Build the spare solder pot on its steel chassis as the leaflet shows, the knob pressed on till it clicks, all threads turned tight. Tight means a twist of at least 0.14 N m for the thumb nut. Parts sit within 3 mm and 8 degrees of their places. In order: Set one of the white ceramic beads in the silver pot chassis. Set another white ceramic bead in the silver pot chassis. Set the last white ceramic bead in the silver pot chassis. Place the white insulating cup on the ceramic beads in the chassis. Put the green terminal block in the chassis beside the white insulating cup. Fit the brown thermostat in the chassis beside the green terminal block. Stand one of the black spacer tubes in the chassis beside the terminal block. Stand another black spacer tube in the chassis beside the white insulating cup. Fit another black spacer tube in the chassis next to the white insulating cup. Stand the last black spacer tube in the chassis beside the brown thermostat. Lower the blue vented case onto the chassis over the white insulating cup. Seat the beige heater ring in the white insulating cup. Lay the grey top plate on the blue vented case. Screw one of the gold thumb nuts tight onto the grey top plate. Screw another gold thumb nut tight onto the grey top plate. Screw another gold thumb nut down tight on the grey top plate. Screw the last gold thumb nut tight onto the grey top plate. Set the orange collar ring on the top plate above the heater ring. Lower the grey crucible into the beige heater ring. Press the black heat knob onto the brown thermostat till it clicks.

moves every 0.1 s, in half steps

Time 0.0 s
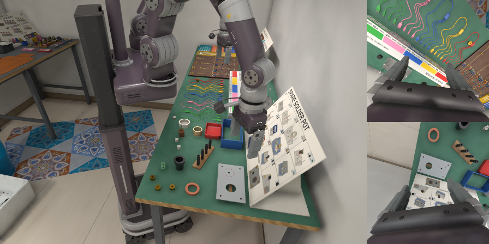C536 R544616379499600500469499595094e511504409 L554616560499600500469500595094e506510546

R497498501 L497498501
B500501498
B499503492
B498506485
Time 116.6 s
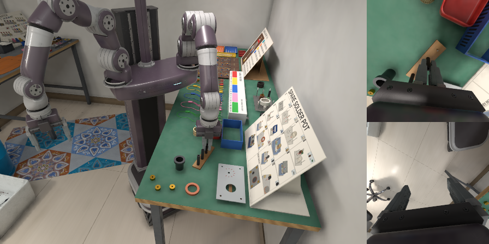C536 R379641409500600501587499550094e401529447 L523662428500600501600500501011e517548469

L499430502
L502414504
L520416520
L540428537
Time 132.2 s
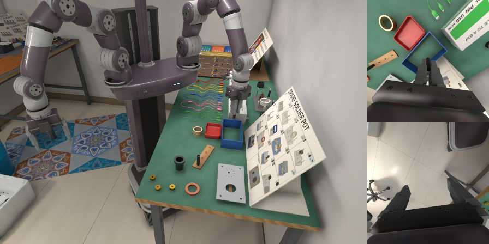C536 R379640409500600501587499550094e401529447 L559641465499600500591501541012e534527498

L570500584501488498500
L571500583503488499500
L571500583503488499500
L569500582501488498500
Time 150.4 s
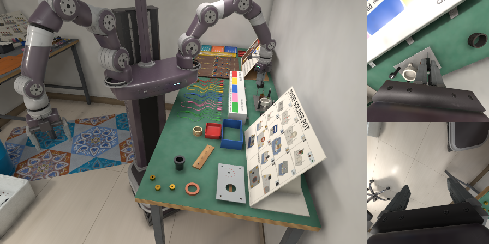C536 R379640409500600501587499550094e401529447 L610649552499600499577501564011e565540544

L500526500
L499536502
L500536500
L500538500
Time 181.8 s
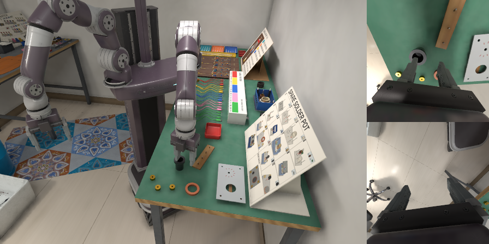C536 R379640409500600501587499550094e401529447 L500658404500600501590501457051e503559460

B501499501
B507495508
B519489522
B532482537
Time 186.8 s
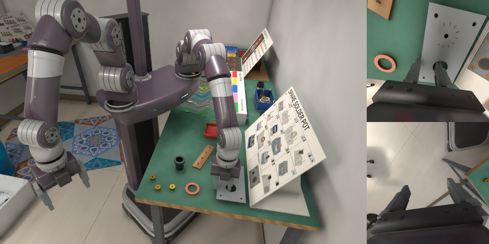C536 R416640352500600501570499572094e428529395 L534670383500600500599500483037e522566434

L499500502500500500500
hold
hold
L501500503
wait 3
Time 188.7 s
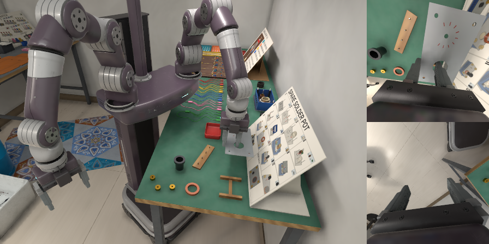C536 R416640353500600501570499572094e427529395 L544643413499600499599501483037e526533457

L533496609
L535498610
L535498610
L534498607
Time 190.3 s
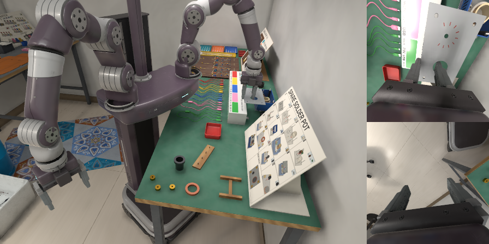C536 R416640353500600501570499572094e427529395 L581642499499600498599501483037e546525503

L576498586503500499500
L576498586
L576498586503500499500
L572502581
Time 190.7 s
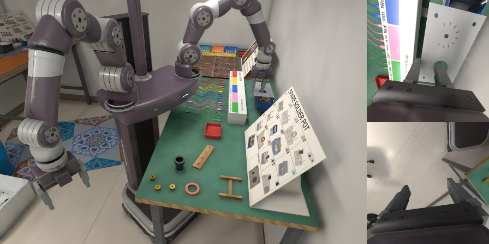C536 R416640353500600501570499572094e427529395 L597642517498600498599502483037e555530513

L556524564
L539544546
L522546526
L508538510
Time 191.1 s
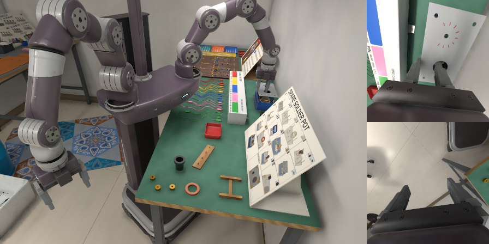C536 R416640353500600501570499572094e427529395 L606650527498600499599502483037e563539518

L499522502
hold
hold
hold
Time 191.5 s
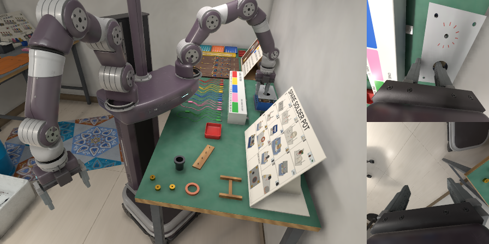C536 R416640353500600501570499572094e427529395 L606653527498600499599502483037e564541519

L500498500
hold
hold
L498498499
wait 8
L500500500
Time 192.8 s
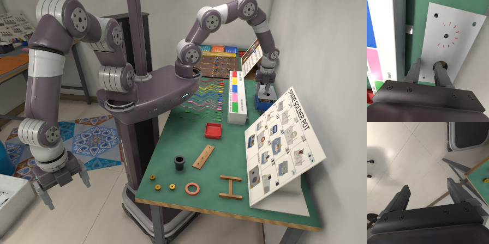C536 R416640353500600501570499572094e427529395 L606653527498600499599502483037e564541518

L500504500501500498500
L498506499
L498506499
L499506502
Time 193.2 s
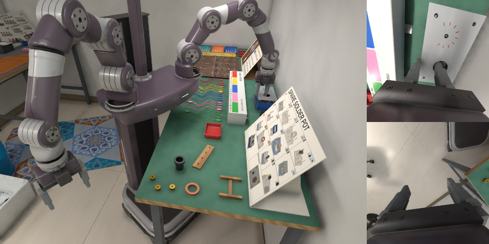C536 R416640353500600501570499572094e427529395 L606654527499600500599501483037e565542518

L499504502
L499504502
L497504501
L498504499
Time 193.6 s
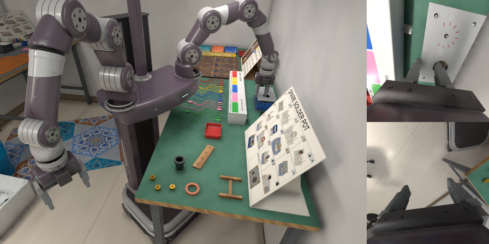C536 R416640353500600501570499572094e427529395 L606656527499600499599501483037e565543519

hold
L499498502
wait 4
L497498501
hold
hold
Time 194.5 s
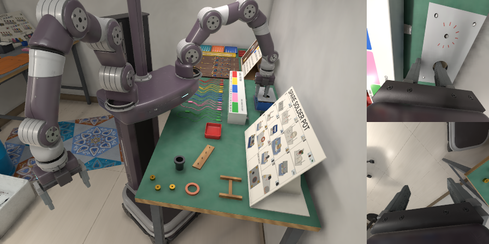C536 R416640353500600501570499572094e427529395 L606656527499600500598501483037e565543519

L497506501
L497512501
L497510501
L499502502500500500514
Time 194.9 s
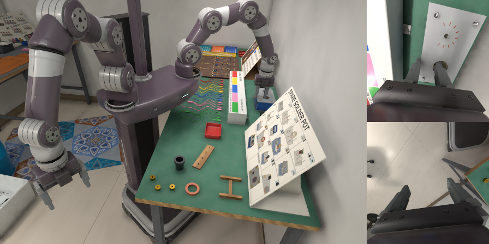C536 R416640353500600501570499572094e427529395 L606658527499600500598501483037e566544519

hold
hold
hold
hold
hold
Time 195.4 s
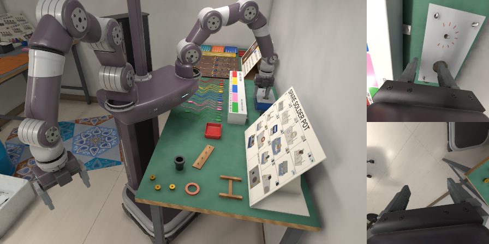C536 R416640353500600501570499572094e427529395 L606658527499600500598501482051e566545519

L498480499
L496458495500498500500
L480448476500492500500
L459452453500484500500
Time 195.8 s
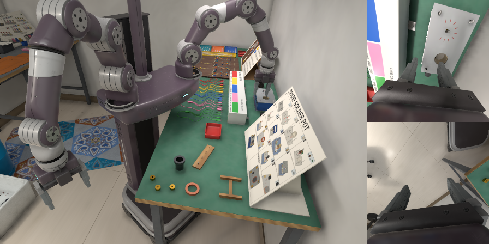C536 R416640353500600501570500572094e427529395 L604650523499600500599501487051e562539517

R498500499 L443472433500478500500
L436490422500474500500
L434500418499472502500
L432502417499472502497
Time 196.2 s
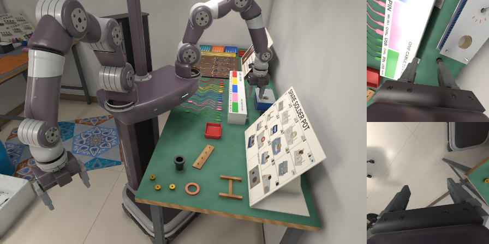C536 R416640353500600501570500572094e428529395 L590648506500600501600500506051e554531507

L431502418497474501500
L430502416497472501500
L430502416497472501500
L430502416497472501500
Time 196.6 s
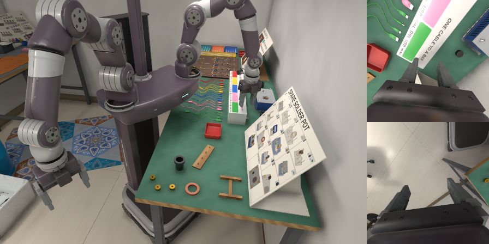C536 R416640353500600501570500572094e428529395 L575648488500600501596499527048e547528497

L430502416496472502500
L432502417496472502500
L432502417497472501500
L430502416499472502500
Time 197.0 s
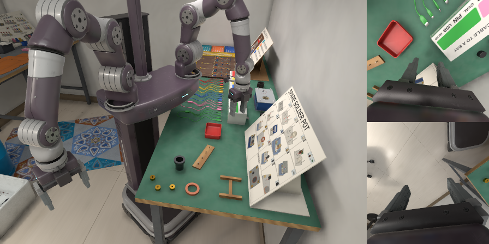C536 R416640352500600501570500572094e428529395 L560648471501600501589499546048e539526486

L429502417498474503500
L430502416496474502500
L432500417496472502500
L432500417496472502497
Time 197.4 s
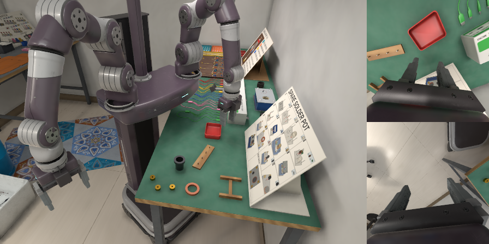C536 R416640352500600501570499572094e428529395 L546649453501600501577499564047e531526475

L429502417496472502500
L430502416496472502500
L429500417498472503500
L429500417498472503500
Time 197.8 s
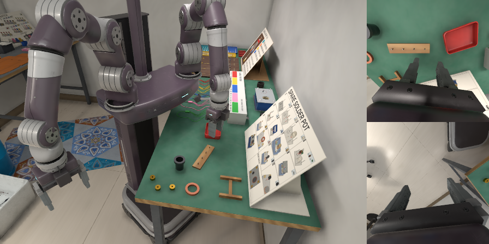C536 R416640352500600501570499572094e428529395 L531649435501600501562498578045e521528465

L432500417498474503500
L432502417498472503500
L432502417497472501500
L429500417497472501500
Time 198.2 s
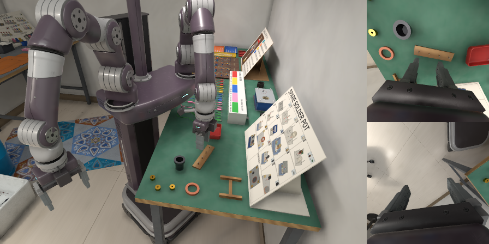C536 R416640352500600501570499572094e428529395 L516650417501600501545498589045e512533455

L431500418496472502500
L432500417498472503500
L432500417499474502500
L431502418497472501497
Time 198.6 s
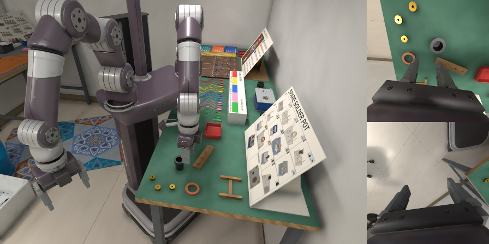C536 R416640352500600501570499572094e428529395 L501650399501600502525498597043e504540446

L431504418497472501500
L435512423499474502500
L451538443499480502500
L472564466496488502500
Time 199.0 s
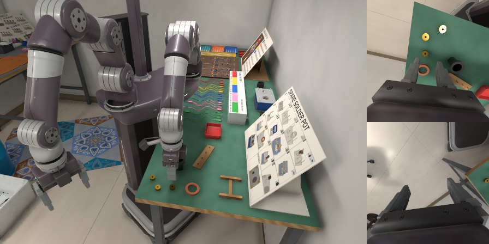C536 R416641352500600501570499572094e428529395 L489656385500600502508498600042e497552438

L488562485
L498544496
L500522500
hold
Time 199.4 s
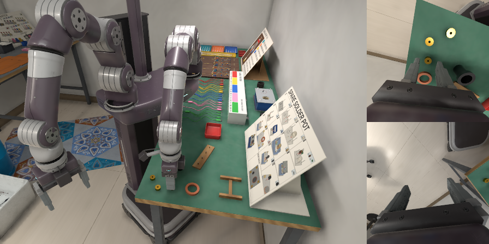C536 R416640352500600501570499572094e428529395 L488664383500600501507499600042e496560434

hold
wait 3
L502498504
hold
hold
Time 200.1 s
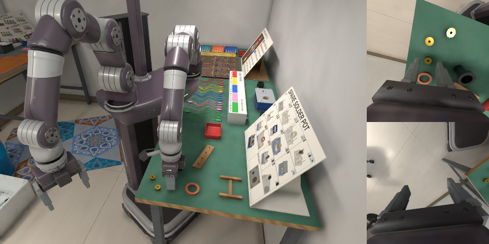C536 R416640352500600501570499572094e428529395 L489664383500600501507499600042e496559434

hold
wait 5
L500516504
L500532504
L501536503
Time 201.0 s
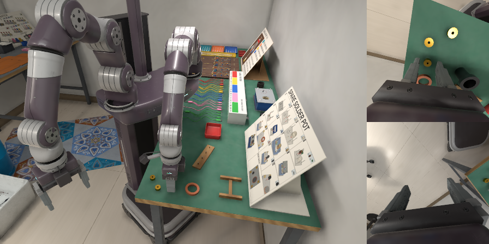C536 R416640352500600501570499572094e428529395 L489668383500600501507499600042e496562434

L502528501
L501516503
hold
hold
hold
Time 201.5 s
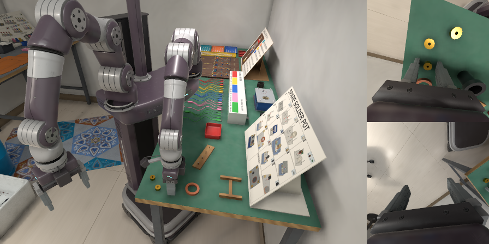C536 R416640352500600501570499572094e428529395 L489672384500600501507499600042e496565433

L499498502500500500460
L499498502500500500460
L501498503500500500476
hold
hold
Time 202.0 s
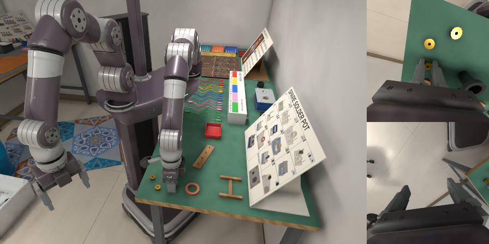C536 R416640352500600501570499572094e428529395 L489672384500600501507499600018e496565433

L501500503
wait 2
L501480503
L501456503
L499430502
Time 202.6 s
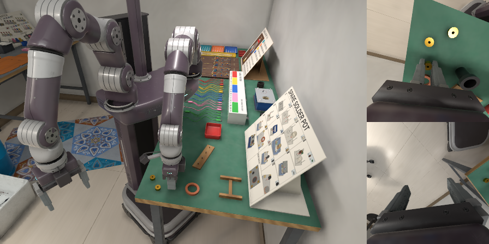C536 R416641352500600501570499572094e428529395 L489666384499600501507499600018e496562434

L501410506
L510404514501496498500
L524410525501492498500
L546442548502484501500
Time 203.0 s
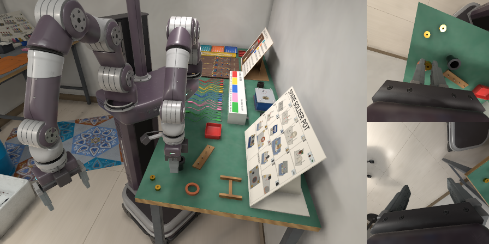C536 R416641352500600501570499572094e428529395 L492647387500600500503500600018e498547440

L566476568502476501500
L575494576503472499500
L576498579503472499500
L576498579501472498500
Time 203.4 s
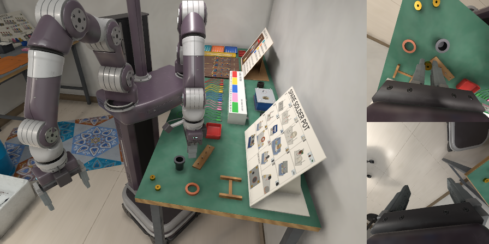C536 R416640352500600501570499572094e428529395 L508646403499600500483500598018e506537449

L576498579501472498500
L576500579501472498500
L577500580501472498500
L577498580501472498500
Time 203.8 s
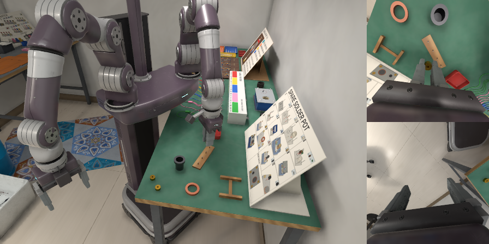C536 R416640352500600501570499572094e428529395 L525646419499600500462500593018e515531457

L577498577501472498500
L577500577501472498500
L576500579501472498500
L576498579503474499500
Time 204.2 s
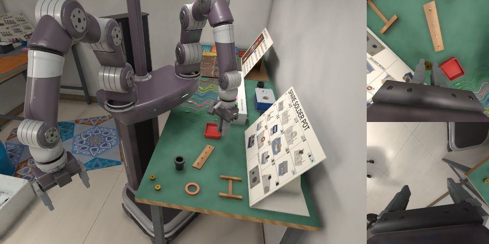C536 R416640352500600501570499572094e427529395 L541646435499600500444500583018e524528466

L577498580503474499500
L577500580501472498500
L577498580501472498500
L576498579502472497500
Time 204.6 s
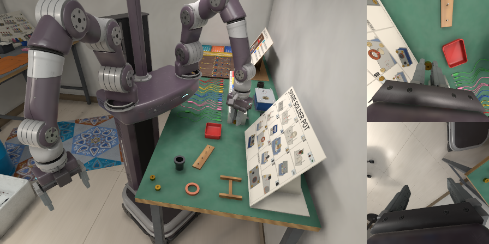C536 R416640352500600501570499572094e427529395 L557645451498600499428499570018e534527475

L576500579502472497500
L577500580503472499500
L577498580503472499500
L577498580502472497500
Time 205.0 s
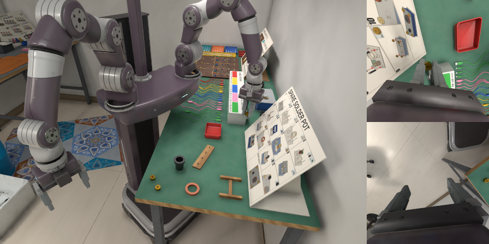C536 R416640352500600501570499572094e427529395 L574645468498600499415499553018e543527484

L576498579502472497500
L576500579503472499500
L576500579503472499500
L577498580501472498500
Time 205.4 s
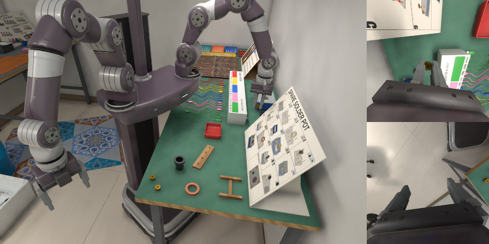C536 R416640352500600501570499572094e427529395 L590645484498600499406499534018e551530493

L577498580501472498500
L577498580502472497500
L576498579502474497500
L576498579501472498500
